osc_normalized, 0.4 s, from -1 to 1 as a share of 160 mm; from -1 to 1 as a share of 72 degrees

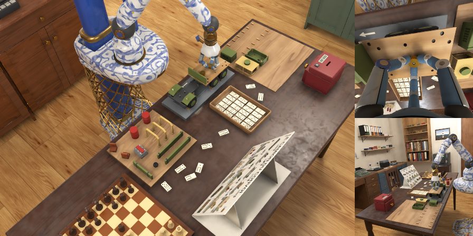R 393 220 108, 1 0 -100, 65 76 1, 18, tips 0 -17 146, 15 8 146, -14 8 146. Base. Camera 1156 -804 1398, -42 42 -80, 76 65 -6

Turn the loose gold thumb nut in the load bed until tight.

[0.000, 0.000, 0.000, -0.007, 0.001, -0.076, 0.96, 0.000, -0.047, 0.034, 0.045, 0.035, 0.056, -0.046, 0.024, 0.048, 0.000, 0.000, 0.000]
